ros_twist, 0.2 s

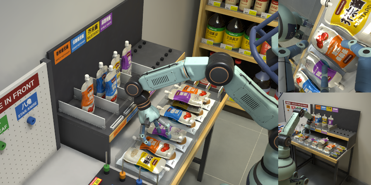R 432 149 104, -51 3 -86, 86 -5 -51, 88, tips 0 -51 147, 46 26 146, -45 26 146. Base. Camera 8 1260 1214, 34 -72 -60, -89 -46 4

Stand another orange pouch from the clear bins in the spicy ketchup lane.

twist: {linear: {x: -0.009, y: 0.001, z: 0.003}, angular: {x: 0.00, y: 0.00, z: 0.00}}
gripper: {position: 0.094}
thumb: {thumb_x: 0.000, thumb_y: -0.008, thumb_z: 0.000}
index: {index_x: 0.010, index_y: 0.008, index_z: 0.005}
middle: {middle_x: -0.014, middle_y: 0.011, middle_z: 0.005}
cmd_vel: {linear: {x: 0.000, y: 0.000}, angular: {z: 0.00}}
